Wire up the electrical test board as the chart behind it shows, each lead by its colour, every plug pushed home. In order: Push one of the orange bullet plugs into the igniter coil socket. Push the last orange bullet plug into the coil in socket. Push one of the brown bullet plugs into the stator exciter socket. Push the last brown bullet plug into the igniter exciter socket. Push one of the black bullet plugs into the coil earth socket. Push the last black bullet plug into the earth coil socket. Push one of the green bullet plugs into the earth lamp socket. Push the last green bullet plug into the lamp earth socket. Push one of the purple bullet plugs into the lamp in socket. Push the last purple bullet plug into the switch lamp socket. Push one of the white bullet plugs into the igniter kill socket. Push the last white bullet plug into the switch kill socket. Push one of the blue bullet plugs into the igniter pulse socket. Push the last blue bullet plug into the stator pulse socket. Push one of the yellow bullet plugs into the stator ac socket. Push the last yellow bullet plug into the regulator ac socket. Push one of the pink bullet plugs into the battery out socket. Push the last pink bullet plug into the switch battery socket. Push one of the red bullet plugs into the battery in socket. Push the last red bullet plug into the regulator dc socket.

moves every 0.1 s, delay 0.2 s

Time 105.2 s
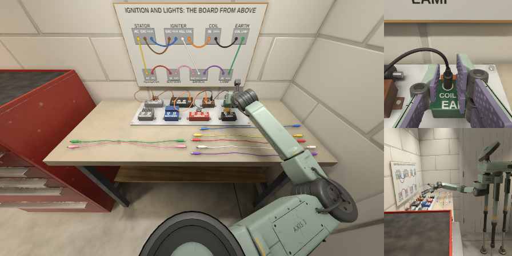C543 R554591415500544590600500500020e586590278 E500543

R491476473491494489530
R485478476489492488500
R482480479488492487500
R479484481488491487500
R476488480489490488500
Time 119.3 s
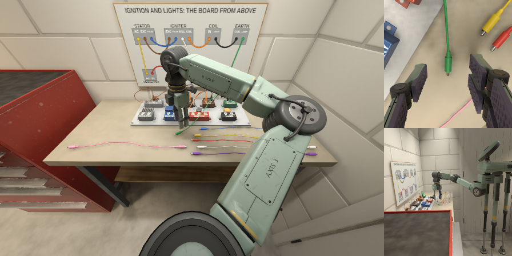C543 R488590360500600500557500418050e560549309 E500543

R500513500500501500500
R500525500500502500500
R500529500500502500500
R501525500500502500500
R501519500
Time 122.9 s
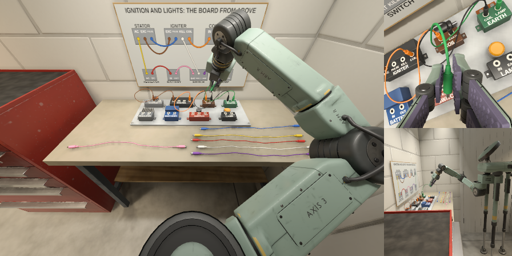C543 R529557387500577564590528467011e580552284 E500543

R541487522516492491500
R537503514515493490500
R532521506516494490500
R519536497516494490500
R506543490515494490500
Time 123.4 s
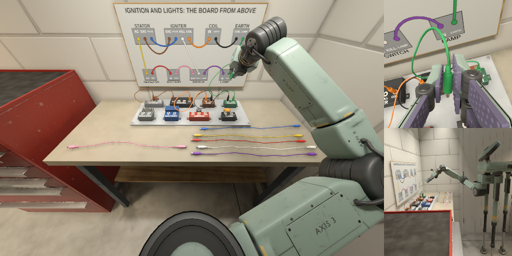C543 R550552397501555583598518487011e587566275 E500543

R499545486514495489500
R499545485513496490506
R499541486509498494500
R499536487
R499528490
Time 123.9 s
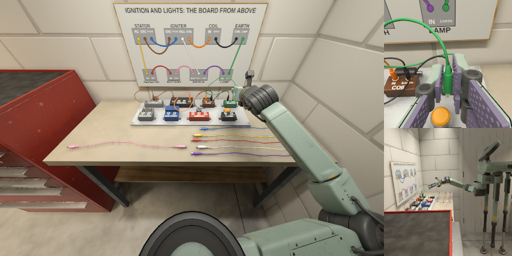C543 R553578390501530596600501499011e590596258 E500543

R500522493
R500512496
R500504498500499500500
hold
hold
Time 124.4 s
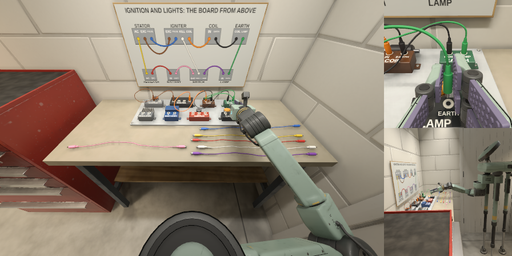C543 R553587387501529596600500499011e588604253 E500543

hold
R500505501
R500511501
R501510500
R501506500
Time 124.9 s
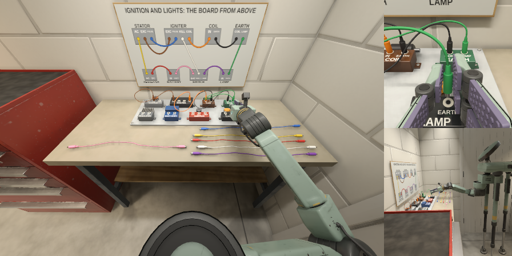C543 R553589387500529596600500500011e588606252 E500543

R500503499497500500500
R500502498493501500500
R500501496489501500500
R499501494487500500490e508466505
Re505478501
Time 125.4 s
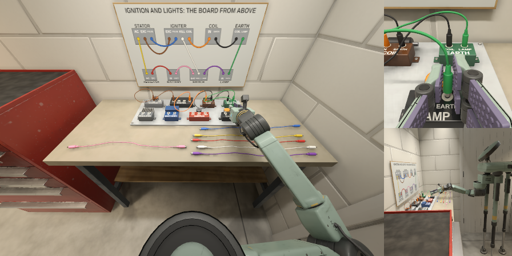C543 R553591387501535594600500499011e589601253 E500543

R500504498496500500500
R500507499
R500511499
R500514499
R500516500
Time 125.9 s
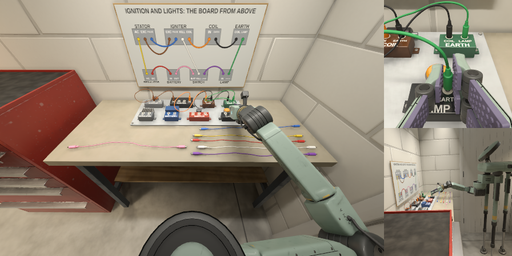C543 R553591386501542591600500500011e590597254 E500543

hold
R500512501
hold
hold
R500506501
R500502501497500501510
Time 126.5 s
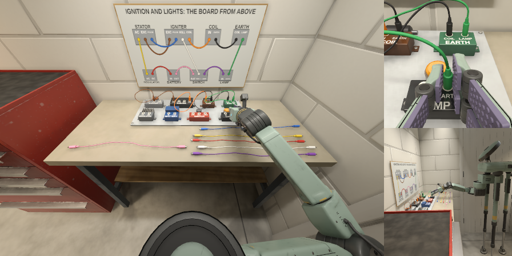C543 R553592385501541591600499500011e590599253 E500543

R500501501497500500509
R500500501498500500500
hold
R500498497
R500490487
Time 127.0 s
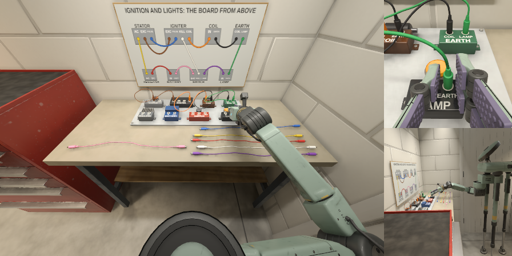C543 R553592385500544590600500500020e590597254 E500543

R499482477499501501500
R497479474495503506500
R495482477491506511530
R492484481489507513500e503474504
R490485484489508513500e502471508
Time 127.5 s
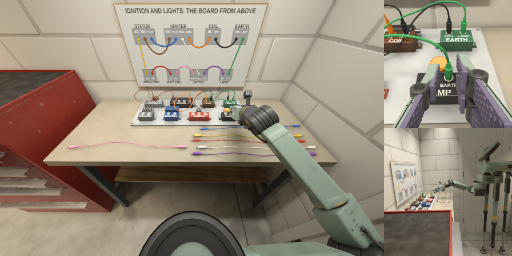C543 R552585376501548588600506496020e591590249 E500543

R489485485489509513500
R487486486489509512500
R485489485489509512500
R484492485489510511500
R484494484489511511500
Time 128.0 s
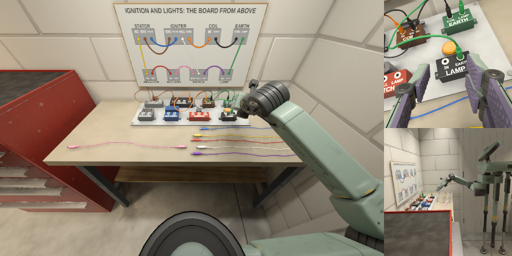C543 R546577367500565576594526477050e592576254 E500543

R483495484490511510500
R484497483489511509500
R483498483489511509500
R483499483489512509500
R483500483489512509500
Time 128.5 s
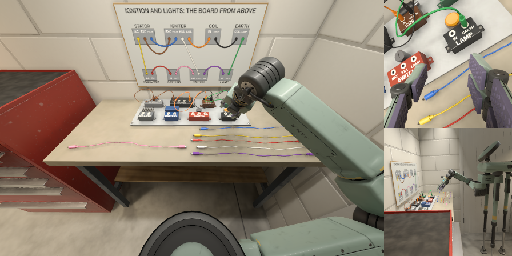C543 R538574358501579561580536453050e590564259 E500543

R482501483489512508500
R483502483489513507500
R483504483489513507500
R483505483489513507500
R484506483489514506500
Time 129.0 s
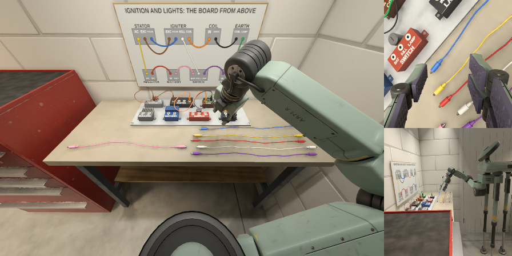C543 R528575349501590544561535428050e587554264 E500543

R483507484489514505500
R484509484489514505500
R485511484489514504500
R485512484489514504500
R485513485489514503500
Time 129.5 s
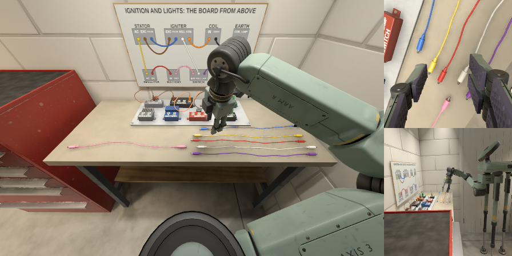C543 R519579339500597525536523410050e584546268 E500543

R486515486489515502500
R487515487490515502500
R487516487491513502500
R488516487492511501500e496498509
R492510492495506500500
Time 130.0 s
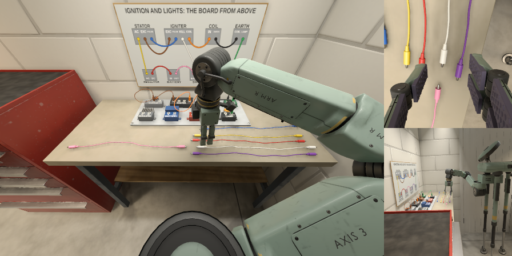C543 R511587331500600504506504400050e580541272 E500543

hold
hold
hold
R501513500500500500476
R501526499500501500500
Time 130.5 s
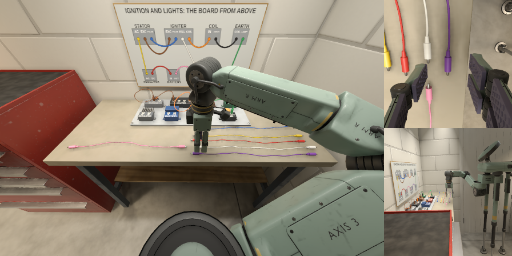C543 R509590329500600500501500400050e579541274 E500543

R500529499
R500526499500501500500
R500519500501501500500
R500513500
R500506500
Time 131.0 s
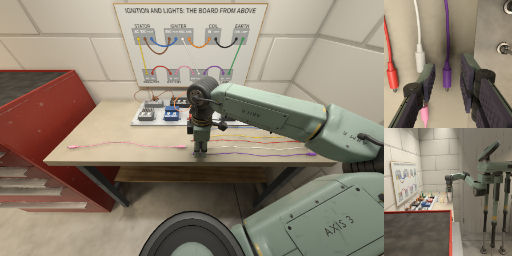C543 R509604329500600500499500400026e581545274 E500543

R500502500
hold
R500500500500500500474
hold
hold
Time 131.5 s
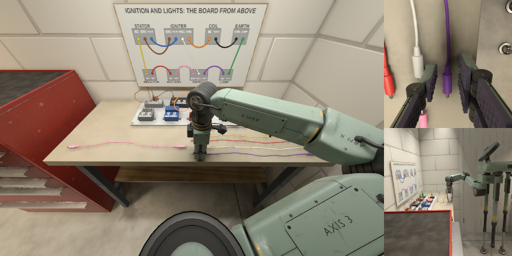C543 R509605328500600500499500400021e581545274 E500543

hold
hold
hold
hold
hold
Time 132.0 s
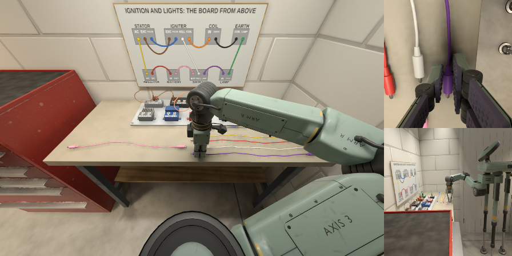C543 R509605328500600500499500400011e581545274 E500543

hold
hold
R500487500
R500474501501498500500
R499467502505493500500e499495495
R497465505510488499500e500497495
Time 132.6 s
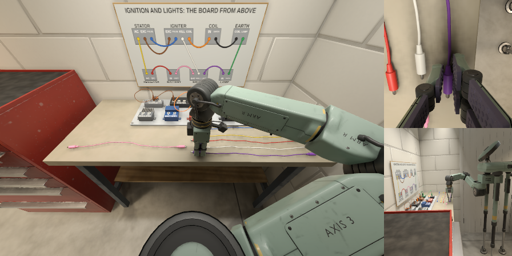C543 R509599329500600501500501400010e581543273 E500543

R493467510511486499500
R490472515511485498500
R486478521512485497500
R483484524513485497500
R481490527512486496500e494509527
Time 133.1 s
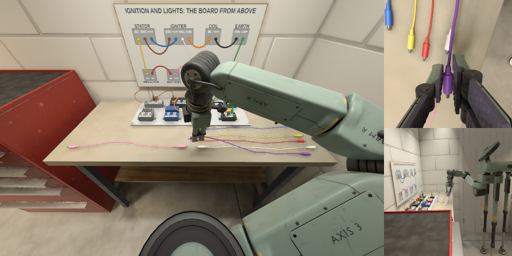C543 R504582336501597523528522406010e579541275 E500543

R480494529512486496500e493515532
R480498530512486495500e492509526
R482499529513486494500
R487498530513487494500
R493498533513487493500
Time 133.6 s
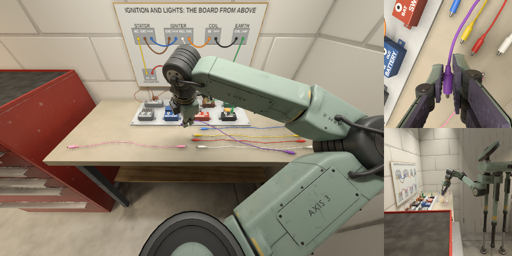C543 R495580350500591542551536422010e574543288 E500543

R503496532512487493500
R512496530512487492500
R522495526513488492500
R528495521513489491500
R531495515512489490500
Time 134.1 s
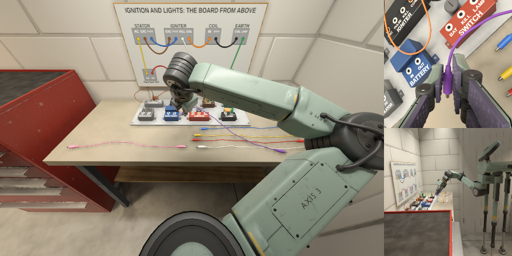C543 R497578367500579561573542446010e576547288 E500543

R531496512512489489500
R532496511512490489500
R533495511512491489500
R533495511512491489500
R533495511512491488500
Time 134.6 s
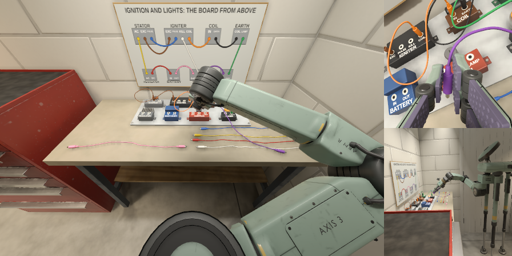C543 R514575374500563577589535471010e585555274 E500543

R533496511512492487500
R532495510512493487500
R533496510512493487500
R532498511512493487500e507520474
R531505512512494487500e505523478
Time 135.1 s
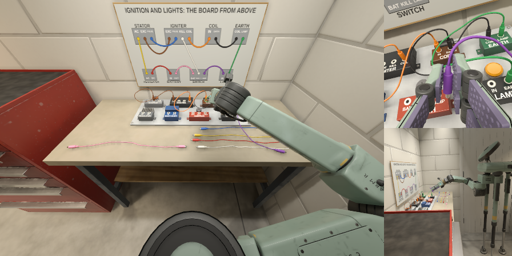C543 R532573380501544590598517491010e590566259 E500543

R529512512511496488506e504526482
R521522510508497492500
R513529508504499496500
R506528506
R501521504
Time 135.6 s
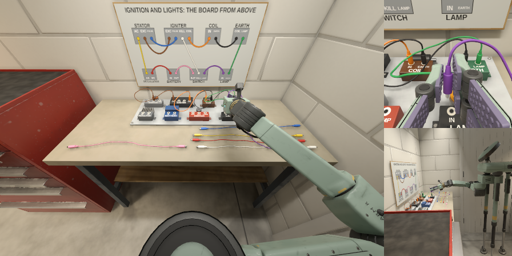C543 R545581386500529596600500500011e592580252 E500543

R500512502
R500504500e500498500
hold
hold
hold
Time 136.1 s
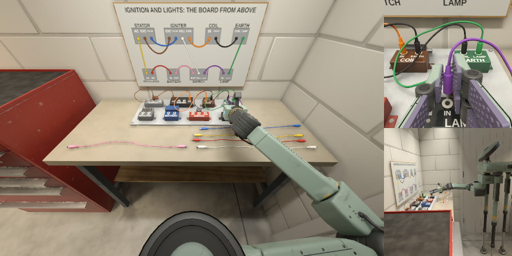C543 R545587387500529596600500500011e592584252 E500543

hold
hold
hold
hold
hold
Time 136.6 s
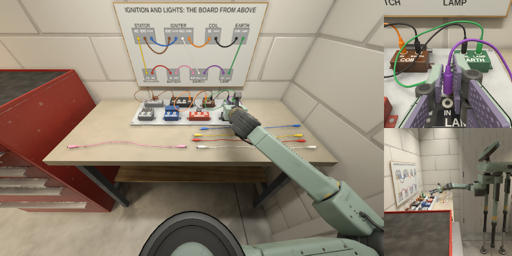C543 R545587387500529596600500500011e592584252 E500543

hold
R500505500
R500510500
R500510500
R500507500499500500500
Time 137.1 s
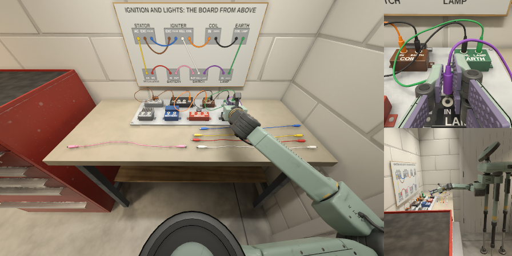C543 R545589387500529596600500500011e592586252 E500543

R500503499496500500500
R500502498493500500500
R500501495490500500500
R500501494488500501490
R500502496491500501500e500472500
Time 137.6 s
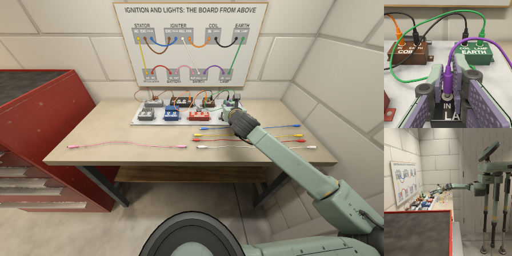C543 R545590386500537593600499500011e592580253 E500543

R500503498
R499507498
R499510498
R499513499
R500514499
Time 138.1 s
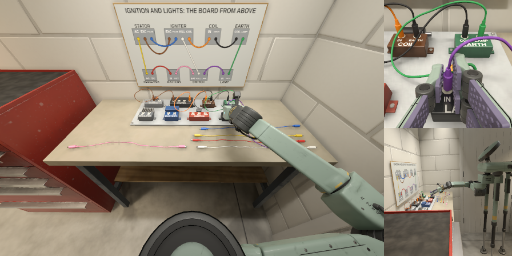C543 R545592386500542591600500500011e592575253 E500543

R500512500
R500512500
hold
hold
R500506500
